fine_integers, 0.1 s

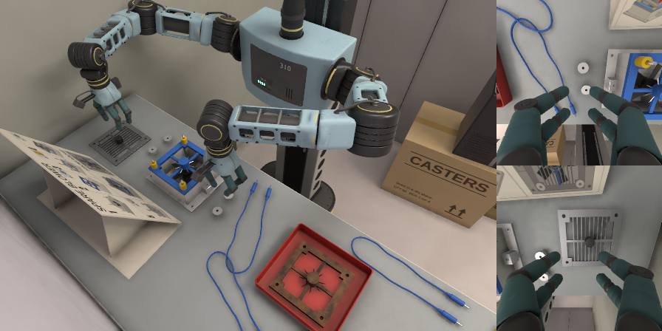R 478 -349 114, 0 1 -100, 0 -100 -1, 52, tips 19 -34 131, 19 34 131, -19 34 131, -19 -34 131. L 458 87 121, 0 -1 -100, 0 -100 1, 27, tips 18 22 131, 19 -22 131, -19 -21 131, -19 21 131. Base. Camera 786 460 806, -47 -41 -78, -63 78 -3
47815,-34893,11368,-31318,36,-3,5207,1900,-3389,13091,1857,3438,13134,-1857,3380,13096,-1857,-3352,13115,45848,8708,12106,31329,76,-51,2749,1822,2181,13143,1857,-2188,13079,-1857,-2118,13055,-1857,2147,13064,0,0,0

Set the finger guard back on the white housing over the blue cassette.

47523,-37303,6974,-31410,29,27,5263,1900,-3483,13087,1857,3446,13127,-1857,3366,13103,-1857,-3392,13118,46949,10215,9176,31376,74,8,2747,1823,2176,13147,1857,-2164,13077,-1857,-2115,13029,-1857,2099,13025,11,22,3
